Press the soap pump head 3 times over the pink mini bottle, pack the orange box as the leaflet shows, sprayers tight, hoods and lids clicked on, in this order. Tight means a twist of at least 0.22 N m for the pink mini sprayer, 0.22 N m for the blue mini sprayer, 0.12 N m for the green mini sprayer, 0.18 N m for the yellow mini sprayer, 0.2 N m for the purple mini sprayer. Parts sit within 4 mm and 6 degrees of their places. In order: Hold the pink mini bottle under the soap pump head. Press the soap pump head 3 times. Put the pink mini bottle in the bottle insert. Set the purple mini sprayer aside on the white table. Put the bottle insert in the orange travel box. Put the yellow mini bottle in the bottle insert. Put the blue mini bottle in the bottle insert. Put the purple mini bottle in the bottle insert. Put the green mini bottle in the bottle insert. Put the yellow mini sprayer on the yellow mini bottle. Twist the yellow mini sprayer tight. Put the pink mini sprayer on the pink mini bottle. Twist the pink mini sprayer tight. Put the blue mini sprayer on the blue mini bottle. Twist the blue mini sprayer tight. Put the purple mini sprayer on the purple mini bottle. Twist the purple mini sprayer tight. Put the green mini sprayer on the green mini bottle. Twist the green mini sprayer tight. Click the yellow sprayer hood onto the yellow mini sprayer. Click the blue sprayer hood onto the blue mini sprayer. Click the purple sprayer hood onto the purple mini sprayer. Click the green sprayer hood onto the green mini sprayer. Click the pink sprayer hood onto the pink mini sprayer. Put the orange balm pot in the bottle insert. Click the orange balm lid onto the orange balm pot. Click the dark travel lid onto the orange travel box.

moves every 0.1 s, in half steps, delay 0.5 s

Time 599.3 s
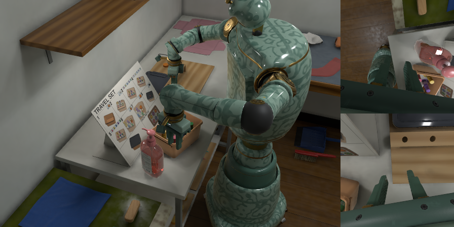C539 R500753616500600500518500598040e538711676 L498720474500600500428500569029e554652429

R488516599502506501500
R488516599502506501500
R486516598500506500503
R485516599499506502500
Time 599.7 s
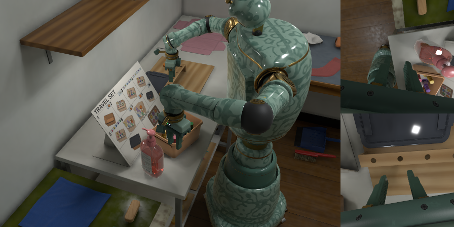C539 R497757638500600500523500597040e551701686 L498720474500600500428500569029e554652429

R486516602499508502500
R486514602502508501500
R487516600502506501500
R487516600502506501500
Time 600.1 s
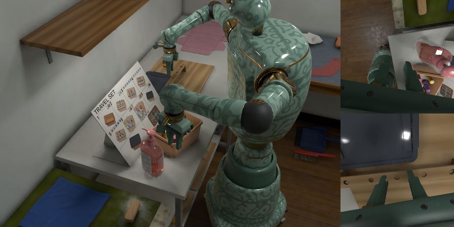C539 R495761660500600500528500596040e556683691 L498720474500600500428500569029e554652429

R487514596502506501500
R490514584502506501500
R491512565
R495508542500502500500
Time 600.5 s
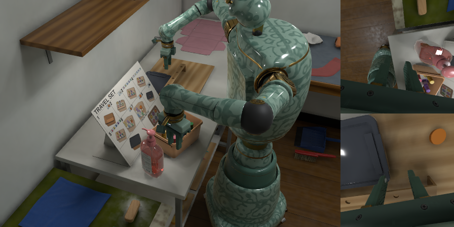C539 R492765682500600500533500594043e555675691 L498720474500600500428500569029e554652429

R498504521
R499502506
hold
hold
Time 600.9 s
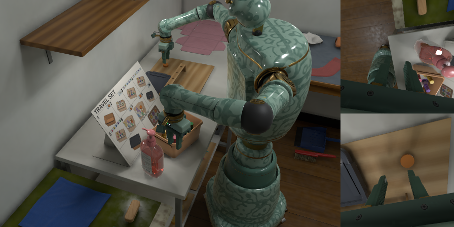C539 R489768703500600500537500593043e556687691 L498720474500600500428500569029e554652429

hold
hold
R503504499
R503510499
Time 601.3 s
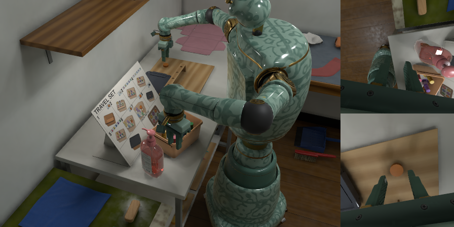C539 R489769709500600500538501593043e555693689 L498720474500600500428500569029e554652429

R504520497
R504526497
R504532497
R503534499
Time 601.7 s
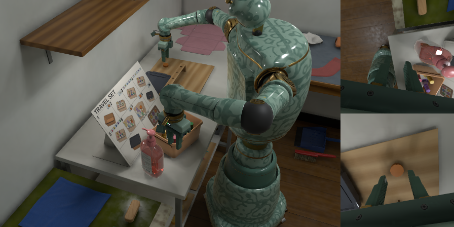C539 R489769709500600500538500593043e555693689 L498720474500600500428500569029e554652429

R501530498
R500522500
R500514500
R502506501
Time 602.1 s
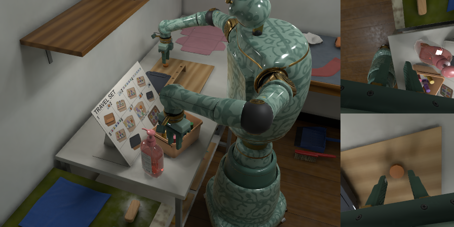C539 R489774708500600500538500593043e555697689 L498720474500600500428500569029e554652429

hold
R500500500
hold
R500500500500502500460
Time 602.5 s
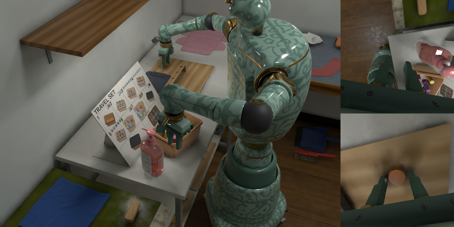C539 R489780708500600500538500593043e554701687 L498720474500600500428500569029e554652429

R500500500500500500460
R500500500500500500468
hold
hold
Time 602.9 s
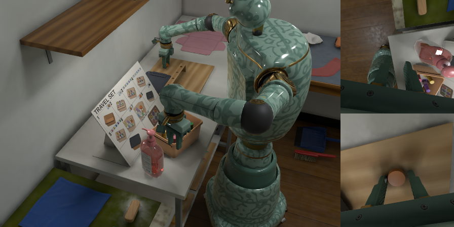C539 R490781708500600500537500593043e554701687 L498720474500600500428500569029e554652429

hold
R501490498
R501478498500498500500
R503462495500492500500
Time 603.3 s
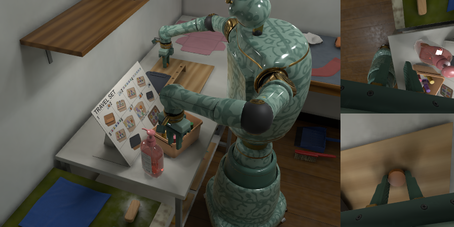C539 R490781708500600500538500592032e554701687 L498720474500600500428500569029e554652429

R503450486500486500500
R504450469500478500500
R507456448500470500500
R511470427498466499500
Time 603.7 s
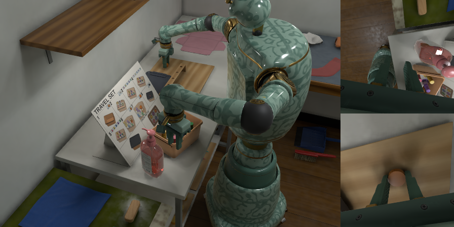C539 R489780708500600500538500592032e554701687 L498720474500600500428500569029e554652429

R513482413498464499500
R514488407498464499500
R515490405498464499500
R514490407498464499500
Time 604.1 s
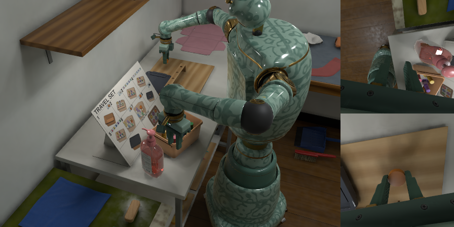C539 R490771705500600501528499596032e556690690 L498720474500600500428500569029e554652429

R512488406498464499500
R514490407498464499500
R513490409498464499500
R512488410500464500500
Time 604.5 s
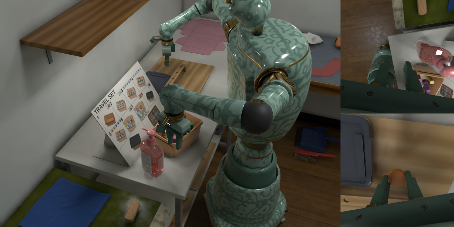C539 R492766688499600501502499600032e554674691 L498721474500600500428500569029e554652429

R511488410500464500500
R512490408500464500500
R512490406500464500500
R512490408500464500500
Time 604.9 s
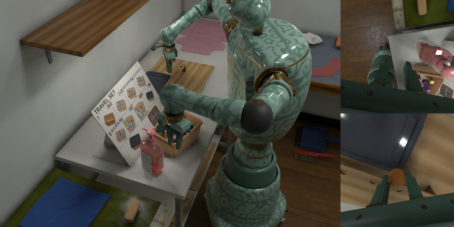C539 R495764664500600500472500596032e556683691 L498720474500600500428500569029e554652429

R512490408498464499500
R513490409498464499500
R513490409498464499500
R512490406500464500500
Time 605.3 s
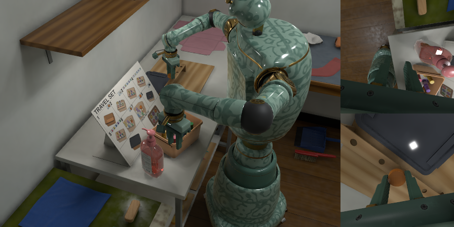C539 R497761644500600501447500585032e554701687 L498720474500600500428500569029e554652429

R512490408500466500500
R512488408498466499500e443534439
R513488409498464499500
R513490409498464499500
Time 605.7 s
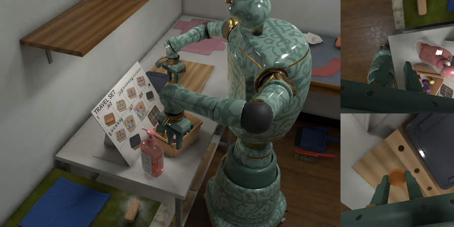C539 R499759626500600500428500569032e546710681 L498720474500600500428500569029e554652429

R512490408498464499500
R512488406498464499500
R512488406498464499500e440494422
R512490408499464502500e445492420
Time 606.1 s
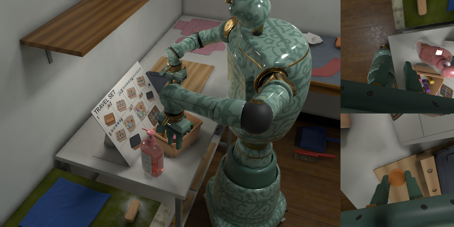C539 R501757606500600500412500547032e533718669 L498720474500600500428500569029e554652430

R512488410497466501500e452486421
R511488418498468499500
R510490429498472499500
R508494451498482499500
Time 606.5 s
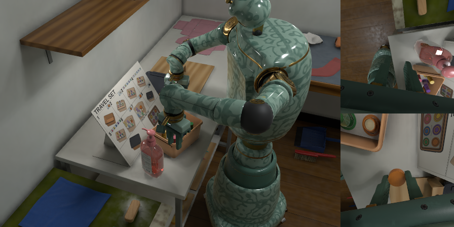C539 R503755585500600500402500521032e520721653 L498721474500600500428500569029e554652430

R506496470498490499500
R503498486497494501500
hold
R500498500500500500500
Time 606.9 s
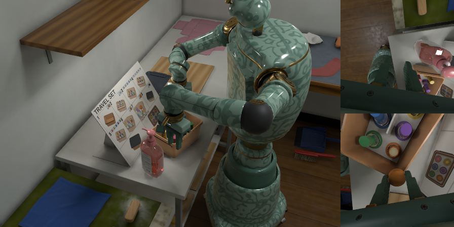C539 R506752564500600501400500492032e507718632 L498720474500600500428500569029e554652429

hold
hold
R501506503
R499514506e507506508
